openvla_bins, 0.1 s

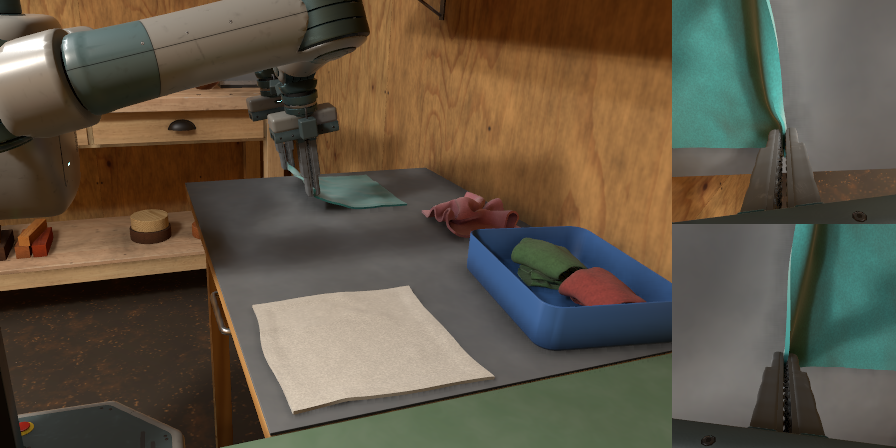R -48 -73 1186, 11 88 46, 94 -24 24, 3. L -115 -145 1369, 14 91 40, -94 25 -24, 5. Base. Camera 1203, 3 -94 -35

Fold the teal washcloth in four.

122 128 126 128 128 129 0 123 129 126 128 127 129 14 128 128 128
